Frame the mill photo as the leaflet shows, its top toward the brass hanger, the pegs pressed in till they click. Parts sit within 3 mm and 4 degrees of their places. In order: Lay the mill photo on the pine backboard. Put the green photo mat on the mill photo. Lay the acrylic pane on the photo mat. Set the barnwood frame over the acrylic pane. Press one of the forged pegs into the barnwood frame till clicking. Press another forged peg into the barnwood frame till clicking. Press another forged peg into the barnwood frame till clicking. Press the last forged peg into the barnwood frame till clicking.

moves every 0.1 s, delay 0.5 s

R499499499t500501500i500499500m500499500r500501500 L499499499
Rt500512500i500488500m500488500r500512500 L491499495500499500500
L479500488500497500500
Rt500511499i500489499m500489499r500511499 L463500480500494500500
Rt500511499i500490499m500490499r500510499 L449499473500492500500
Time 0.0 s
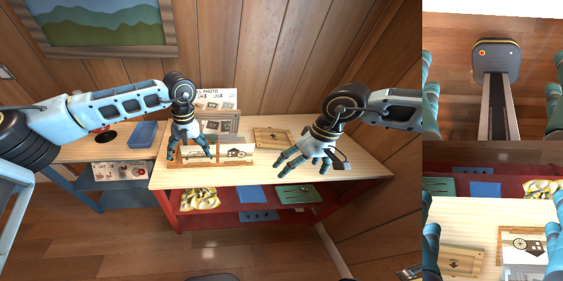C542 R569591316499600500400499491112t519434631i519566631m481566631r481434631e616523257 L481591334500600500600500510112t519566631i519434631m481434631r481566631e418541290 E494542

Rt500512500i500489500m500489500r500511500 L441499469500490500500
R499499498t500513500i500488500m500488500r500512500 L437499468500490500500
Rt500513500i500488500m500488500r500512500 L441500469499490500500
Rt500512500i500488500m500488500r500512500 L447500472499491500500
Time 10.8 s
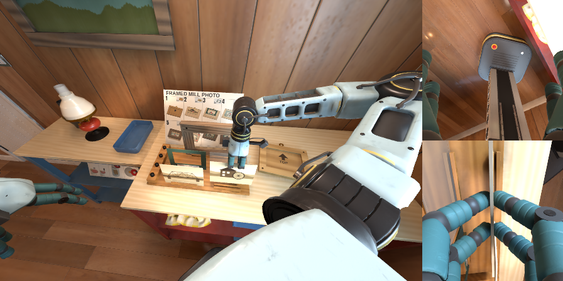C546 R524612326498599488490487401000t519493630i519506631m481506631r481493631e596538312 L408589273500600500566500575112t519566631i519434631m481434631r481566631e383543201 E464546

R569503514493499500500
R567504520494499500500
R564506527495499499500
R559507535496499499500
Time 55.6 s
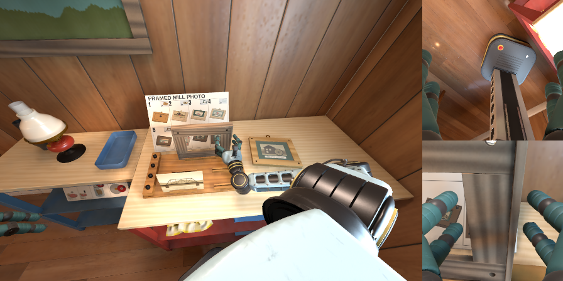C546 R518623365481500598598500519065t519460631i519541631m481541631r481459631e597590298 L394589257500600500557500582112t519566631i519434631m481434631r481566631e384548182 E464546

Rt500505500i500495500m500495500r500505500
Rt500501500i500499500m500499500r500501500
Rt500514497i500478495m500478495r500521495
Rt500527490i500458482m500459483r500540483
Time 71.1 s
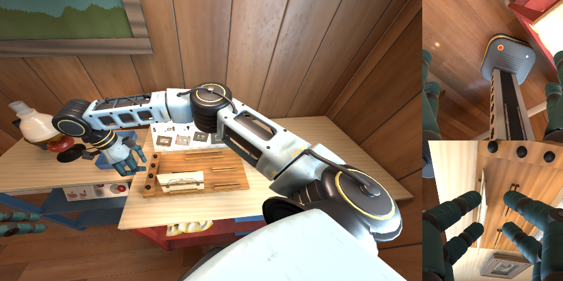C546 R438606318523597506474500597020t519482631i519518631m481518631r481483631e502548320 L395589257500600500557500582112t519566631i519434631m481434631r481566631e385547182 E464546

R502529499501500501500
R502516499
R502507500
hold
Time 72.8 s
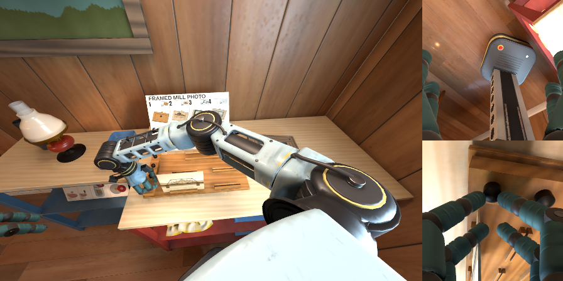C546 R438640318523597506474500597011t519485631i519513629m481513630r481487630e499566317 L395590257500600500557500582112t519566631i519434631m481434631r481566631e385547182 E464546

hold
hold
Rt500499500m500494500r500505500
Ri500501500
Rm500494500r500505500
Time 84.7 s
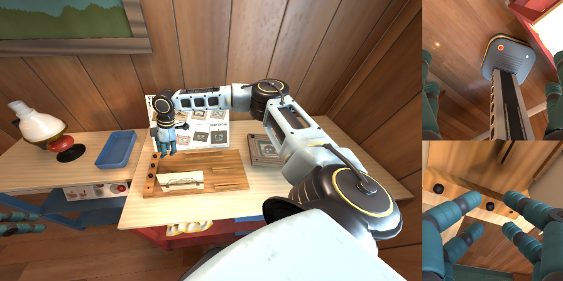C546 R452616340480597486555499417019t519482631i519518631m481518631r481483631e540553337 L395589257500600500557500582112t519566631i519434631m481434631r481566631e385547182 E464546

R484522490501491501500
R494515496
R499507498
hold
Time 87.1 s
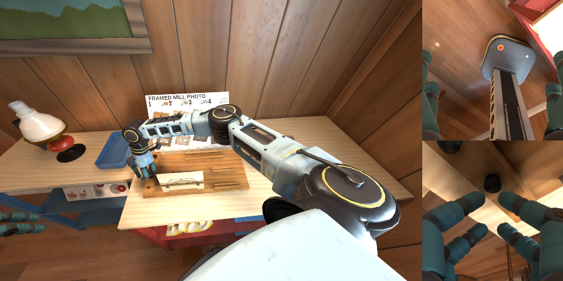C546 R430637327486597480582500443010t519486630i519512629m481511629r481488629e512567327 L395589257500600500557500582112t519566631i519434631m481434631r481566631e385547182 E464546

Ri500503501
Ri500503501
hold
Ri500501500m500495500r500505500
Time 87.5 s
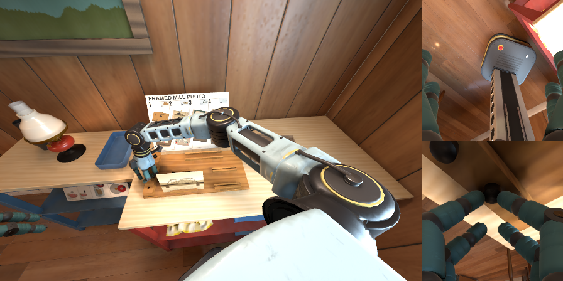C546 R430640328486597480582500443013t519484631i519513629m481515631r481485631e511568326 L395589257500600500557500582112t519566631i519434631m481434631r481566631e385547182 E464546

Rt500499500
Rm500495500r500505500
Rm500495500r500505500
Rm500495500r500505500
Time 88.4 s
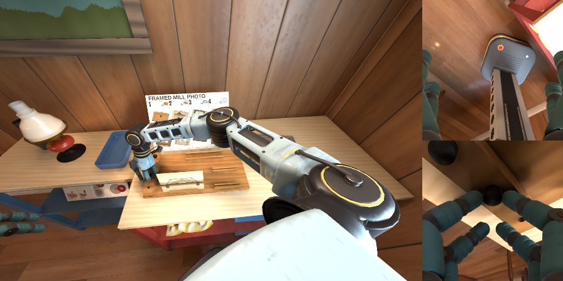C546 R430641327486597480582500443017t519483631i519517631m481510631r481490631e511568326 L395589257500600500557500582112t519566631i519434631m481434631r481566631e385547182 E464546

R502499499t500511496i500483493r500517490
R502493499t500512496i500483493m500483491
R502483500
R502471500t500507497i500489496m500489494r500511494
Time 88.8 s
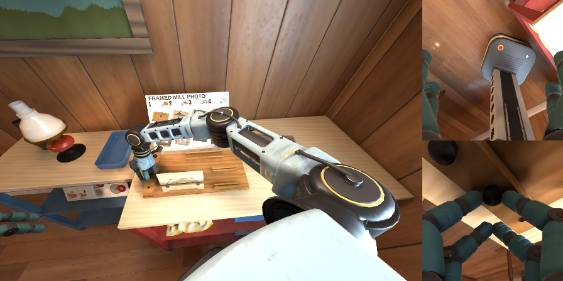C546 R430641327486597480582500443015t519484630i519516630m481506631r481494631e511568326 L395589257500600500557500582112t519566631i519434631m481434631r481566631e385547182 E464546

R511467503500503500500t500504499i500493498m500494497r500507497
R524470508500507500500
R540477514500512500500i500492497m500492496r500508496
R553484518500516500500t500507497i500490496m500490495r500510495e556487521
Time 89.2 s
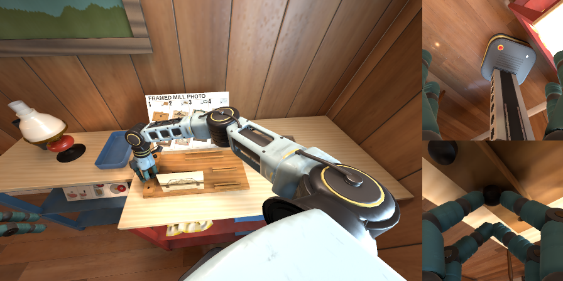C546 R430640327486597480582500443013t519485630i519514630m481505630r481495630e512568326 L395589257500600500557500582112t519566631i519434631m481434631r481566631e385547182 E464546

R561488520500518500500t500508497i500488495m500488494r500512494e563487518
R565491519499519500500t500509496i500486494m500486493r500514493e566488513
R567493518499519499500t500510496i500484493m500485492r500515492
R567494517499519499500t500511496i500482492m500483491r500517491
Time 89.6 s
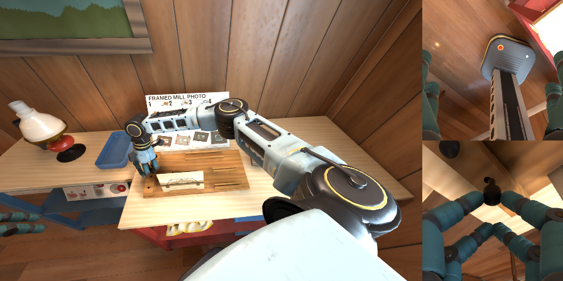C546 R435630329485597481579500439014t519485631i519515631m481506630r481494630e517563330 L395589257500600500557500582112t519566631i519434631m481434631r481566631e385547182 E464546

R567496516499519499500
R568497514499518499500
R568498512499518499500
R569499511500518499500
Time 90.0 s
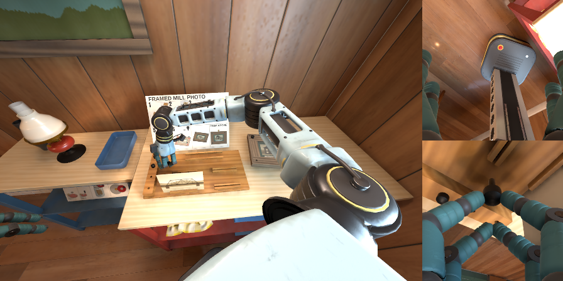C546 R454626336481597485564501424013t519485630i519515630m481506630r481495630e537559336 L395590257500600500557500582112t519566631i519434631m481434631r481566631e385547182 E464546

R569500510500518499500
R569501509500517499500
R568502507499517499500
R568504506499517499500
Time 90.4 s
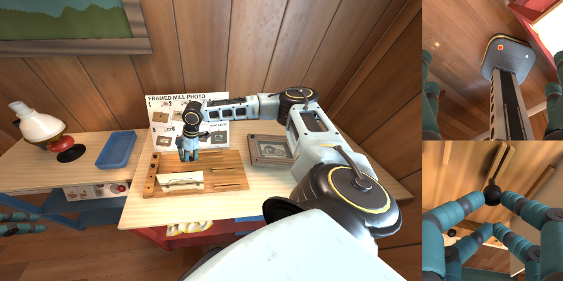C546 R477625341478597489546500411013t519486630i519515630m481505630r481495630e561557335 L395589257500600500557500582112t519566631i519434631m481434631r481566631e385547182 E464546

R569505505499516499500
R569505504500516499500
R569505503500516499500e537499452 Le500499501
R568505503500517499500e531501450
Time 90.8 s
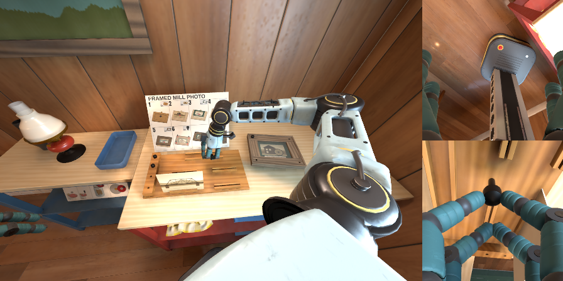C546 R500625345476597494526500404013t519486630i519515630m481505630r481495630e582557326 L394589257500600500557500582112t519566631i519434631m481434631r481566631e384547182 E464546

R568505503500517499500
R568505503500517499500
R568505503500517499500
R567504504500518499500
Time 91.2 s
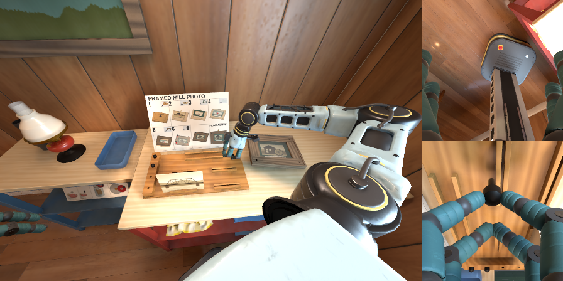C546 R523626347475597498507500400013t519486630i519515630m481505630r481495630e599556312 L394589257500600500557500582112t519566631i519434631m481434631r481566631e384547182 E464546

R567504504500518499500e510498465
R567504504500519499500e507500469
R568504505500519499500e504503472
R567503505500520499500
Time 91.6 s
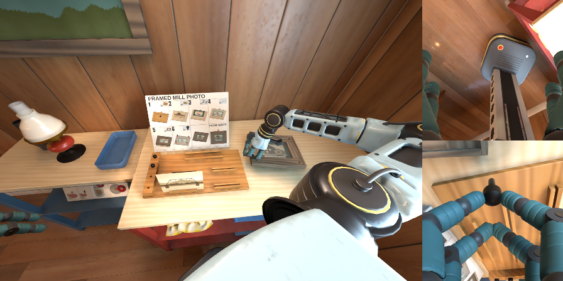C546 R546628349475597503487500401013t519486630i519515630m481505630r481495630e609556295 L394589257500600500557500582112t519566631i519434631m481434631r481566631e384547182 E464546

R567503505500520499500
R566503505500520499500
R563503506500520499500
R557503505500519499500
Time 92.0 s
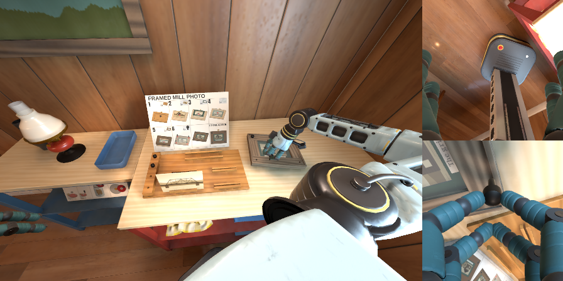C546 R570629351477597508465500406013t519486630i519515630m481505630r481495630e613555281 L394589257500600500557500582112t519566631i519434631m481434631r481566631e384547182 E464546

R546505505501515499500
R532509503501511499500
R518509502
R508506500
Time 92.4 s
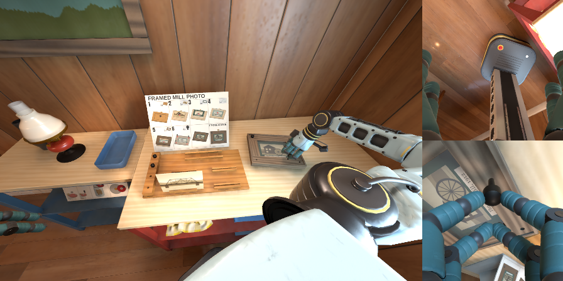C546 R593631354480597513444499417013t519486630i519515630m481505630r481495630e614555274 L394589257500600500557500582112t519566631i519434631m481434631r481566631e384547182 E464546

R502502500500501500500t500508497i500485493m500486493r500514492
R500500499t500504499i500490496m500492496r500509496
Rt500503499i500493497m500494497r500507497
hold
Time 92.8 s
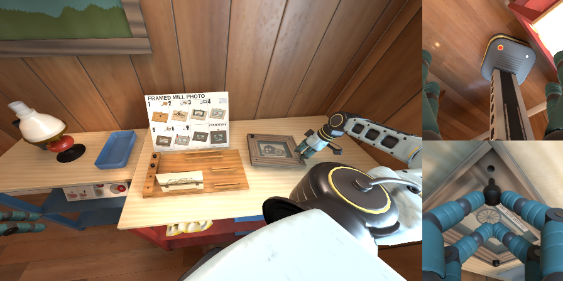C546 R608633356482597516431500428013t519486630i519515630m481505630r481495630e614555274 L394589257500600500557500582112t519566631i519434631m481434631r481566631e384547182 E464546

Rm500493497
Rt500505499
R499499498
hold
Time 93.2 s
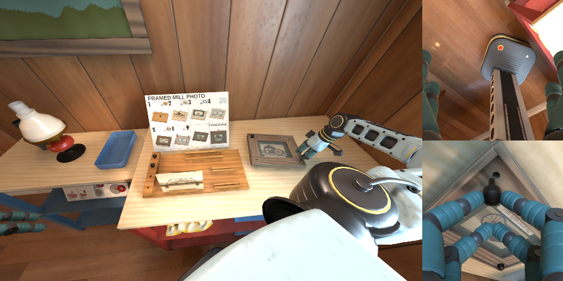C546 R609634356483597517430499429014t519485630i519515630m481506630r481494630e614556274 L394589257500600500557500582112t519566631i519434631m481434631r481566631e384547182 E464546

R499499498
hold
hold
R498501498501500499500
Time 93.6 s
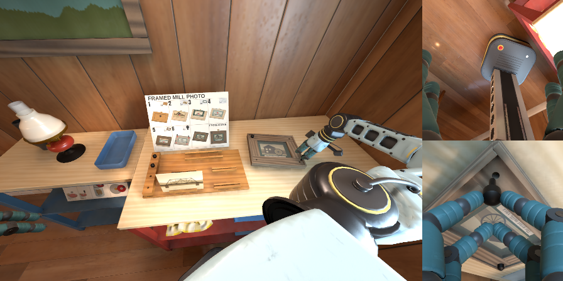C546 R609634356483597517430499429014t519484631i519515630m481506630r481494630e614556274 L394589257500600500557500582112t519566631i519434631m481434631r481566631e384547182 E464546

R497503497503500498500
R497506497503500498500e500504493
R498507497503500498500
R499509498
R500510498
R500507499
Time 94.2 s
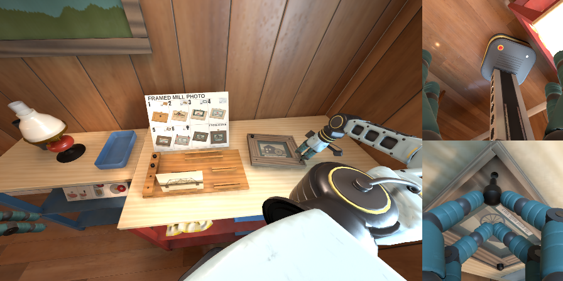C546 R608634355483597517430500429014t519484631i519515630m481506630r481494630e614556274 L394589257500600500557500582112t519566631i519434631m481434631r481566631e384547182 E464546

hold
hold
hold
Rt500509496i500487495m500486493r500513493
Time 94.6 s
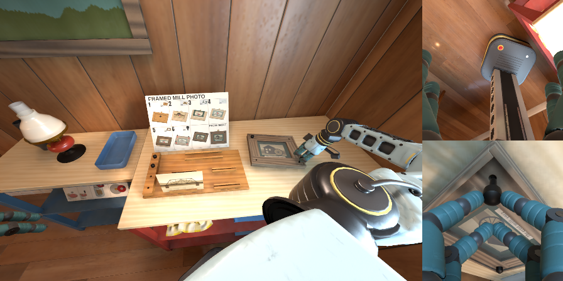C546 R608638355485597520430504429014t519484631i519515630m481506630r481494630e614557272 L394590257500600500557500582112t519566631i519434631m481434631r481566631e384547182 E464546

R500500499t500515493i500478490m500478488r500521487
R500504499t500516493i500476489m500477486r500523486
R500508499i500475488m500477486r500523486
R500511499t500517492i500473486m500475484r500526483
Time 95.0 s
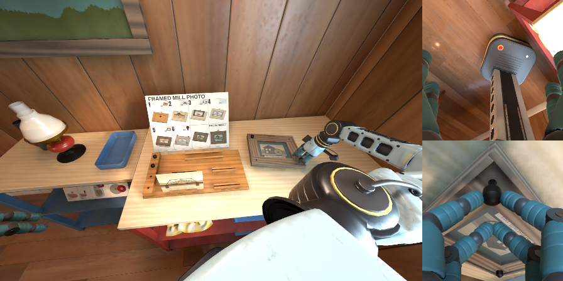C546 R608640355485597520430504429014t519484631i519515630m481506630r481494630e614558273 L394590257500600500557500582112t519566631i519434631m481434631r481566631e384547182 E464546

R500512500t500520490i500468482m500470479r500530479
R500512500t500524487i500464477m500466474r500534474
R500514500t500526485i500460472m500463469r500537469
R500516500t500529483i500457467m500460464r500540463
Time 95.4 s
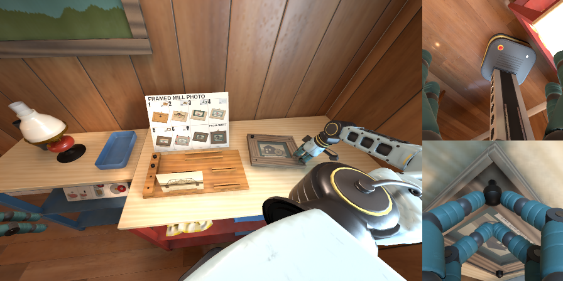C546 R608640355485597520430504429012t519486630i519515630m481505630r481495630e614558273 L394590257500600500557500582112t519566631i519434631m481434631r481566631e384547182 E464546

R500518501t500532479i500455462m500458458r500543457
hold
Ri500456463
hold
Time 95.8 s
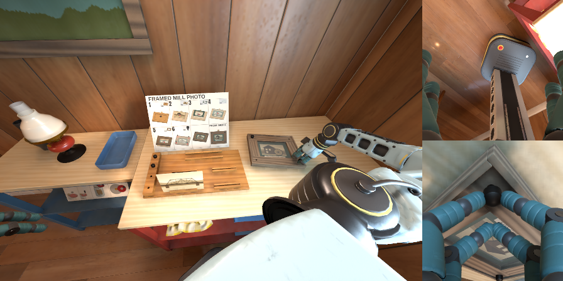C546 R608642355486597520430504429011t519487629i519514630m481505630r481495630e614559275 L394590257500600500557500582112t519566631i519434631m481434631r481566631e384547183 E464546

hold
R501507501t500518492i500474486m500474483r500526483
R501500501t500499500i500499500m500501500r500499500
R500492501t500498500i500502500m500502500r500498500
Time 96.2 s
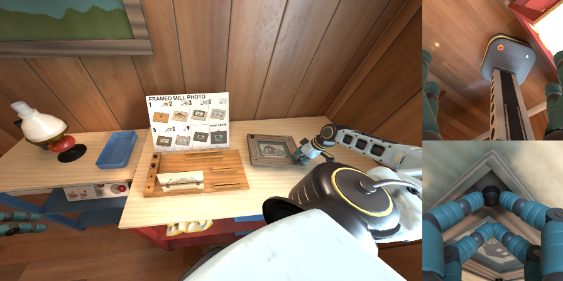C546 R608644356486597520430505429011t518485629i519513629m481504630r481495630e615559277 L394590258500600500557500582112t519566631i519434631m481434631r481566631e385547184 E464546

R498483501t500498500i500502500m500502500r500498500
R489473500501499501500
R478470497501497500500t500501500m500503500r500497500
R461477496500495500500t500502501i500501501m500509500r500491500
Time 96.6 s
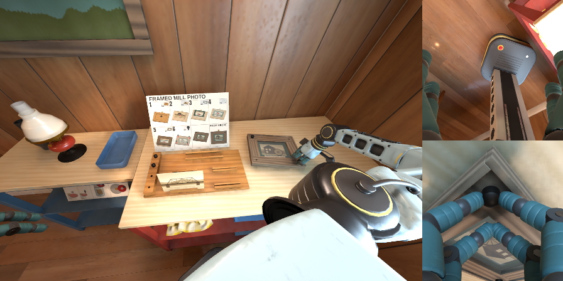C546 R608644356486597519430504429011t518485629i519513629m481504630r481495630e615559277 L395590258500600500557500582112t519566631i519434631m481434631r481566631e385547184 E464546

R447488496500494500500t500501501i500502501m500509500e500495502
R437495496499493501500t500499501i500502502m500507501r500493500e499499509
R433498496500493501500m500504501e499500514
R432498495499492501500i500501501e498500520
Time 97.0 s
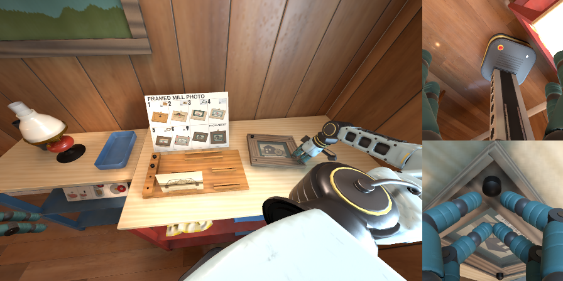C546 R606640355485597520430504429016t518482629i519515629m481507630r481492630e614557273 L394589257500600500557500582112t519566631i519434631m481434631r481566631e384547182 E464546

R432499495500492501500e497500525
R432498495499492501500i500501500e495501530
R432498495500492501500e492501534
R432498495499492501500e490503538
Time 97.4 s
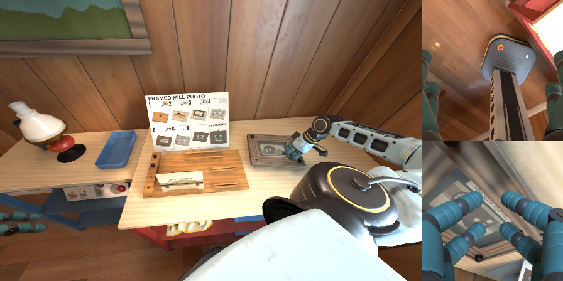C546 R590634355485597519434504425017t518483630i519516630m481516630r481484631e614555274 L394589257500600500557500582112t519566631i519434631m481434631r481566631e384547183 E464546

R432499494500492501500e486504542
R432498494500493501500e482505544
R432498494500493501500
R432498495499492501500
